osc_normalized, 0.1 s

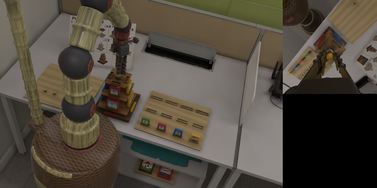R 484 131 292, -1 0 -100, 48 88 -1, 28. Base. Camera -556 -586 1454, 60 33 -73, 56 -82 9

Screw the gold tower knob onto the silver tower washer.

[-0.001, 0.000, -0.015, 0.000, 0.000, 0.000, 0.74, 0.000, 0.000, 0.000]
